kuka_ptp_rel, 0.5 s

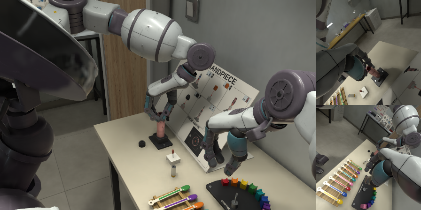R joints 139 55 -86 126 116 -62 -21, 542 -65 197, 1 0 -100, 0 100 0, 17, tips 21 39 153, 34 77 155, 9 77 154. L joints -25 135 58 107 122 -109 -156, 606 281 119, -2 0 -100, 87 -50 -2, 0, tips 6 -54 148, 35 -75 155, 8 -68 153. Torso joints 280. Camera 155 -376 628, 48 72 -51, 84 -55 1

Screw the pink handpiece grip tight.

R: PTP_REL {A1 0.06, A2 0.30, A3 0.10, A4 0.26, A5 0.07, A6 0.01, A7 -0.02}
R: GRIP(17.4)
L: PTP_REL {A1 0.13, A2 0.01, A3 0.10, A4 0.27, A5 0.12, A6 -0.01, A7 0.33}
L: GRIP(38.2)
L: SET_thumb({thumb_x 4.1, thumb_y 40.3, thumb_z 10.4})
L: SET_index({index_x 2.0, index_y -24.1, index_z 4.5})
L: SET_middle({middle_x 0.6, middle_y -22.4, middle_z 5.3})
